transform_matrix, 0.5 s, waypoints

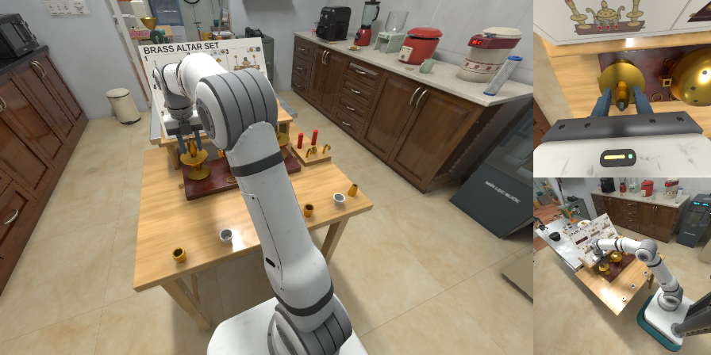R 638 123 140, 0 0 -100, -3 -100 0, 40. Base. Head -23 43. Camera 0 118 550, 67 -29 -68, -39 -92 0
matrix: 0.999 -0.033 0.000 0.638 -0.034 -0.999 0.003 0.123 0.000 -0.003 -1.000 0.140; gripper: 0.040
base: 0.000 0.000 0.000
head: -0.402 0.751

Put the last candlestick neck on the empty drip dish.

matrix: 0.999 -0.035 -0.004 0.632 -0.035 -0.999 0.001 0.114 -0.004 -0.001 -1.000 0.206
